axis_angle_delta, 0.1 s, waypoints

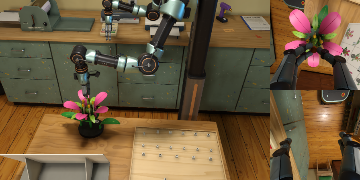R 481 -330 243, 0 0 -100, 0 100 0, 126, tips 0 -75 146, 12 74 147, -12 74 147. L 500 397 263, -2 -1 -100, -17 99 -1, 9, tips 0 13 145, 12 -14 147, -12 -12 146. Base. Camera 189 1410 1111, 5 -78 -62, -100 -6 0

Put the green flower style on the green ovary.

right position: 0.0 0.0 0.0; rotation: 0.13 -0.99 -0.03 0.1
left position: 0.0 0.0 -0.3; rotation: 0.78 0.62 -0.08 0.3; gripper: 0.0; thumb: 0.0 -0.4 -0.2; index: 0.0 0.5 -0.1; middle: 0.0 0.4 -0.1
base: 0.0 0.0 0.0
